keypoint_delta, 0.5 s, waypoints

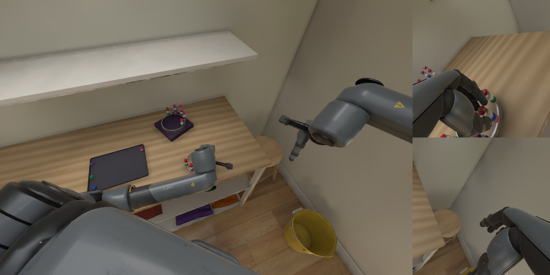R 306 426 309, 0 100 0, 61 0 79, 96, tips 17 -13 122, 29 106 123, 6 107 125, -18 107 121. L 16 636 367, 0 100 0, -7 0 -100, 20, tips 16 -29 123, 25 -65 125, 6 -65 125, -13 -40 67. Camera 1500, 0 78 63, 100 0 0

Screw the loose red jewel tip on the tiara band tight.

R500500500 L503498499532500510464499494t500500500i500500500m500499500r500500500
